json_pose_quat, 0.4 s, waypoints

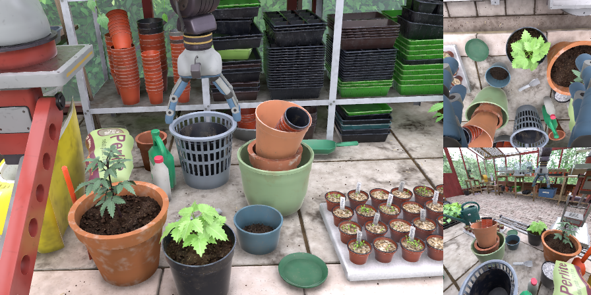R 277 -365 823, 0 0 -100, 0 100 0, 126, tips 18 -74 147, 18 74 147, -18 74 147, -18 -74 147. Base. Camera -613 -440 1200, 89 4 -46, 2 -100 -5
{"arm": {"position": [0.277, -0.365, 0.823], "rotation": [0.000, 0.000, -1.000, 0.000], "gripper": 0.126, "thumb": [0.018, -0.074, 0.147], "index": [0.018, 0.074, 0.147], "middle": [-0.018, 0.074, 0.147], "ring": [-0.018, -0.074, 0.147]}, "base": [0.000, 0.000, 0.000]}

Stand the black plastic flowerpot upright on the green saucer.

{"base": [0.000, -0.011, 0.000]}
